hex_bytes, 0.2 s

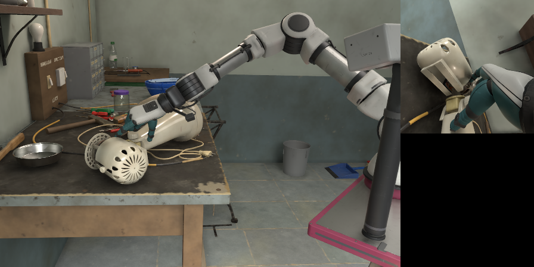R -199 357 1071, -43 84 33, -80 -18 -57, 69, tips 19 -10 124, 16 105 122, 7 44 74, -10 40 66. Camera 457, 1 30 95, 100 -3 0

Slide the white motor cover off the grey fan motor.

8017FF8028008007FF7AF7E68217F87F37EB810800800800800800800
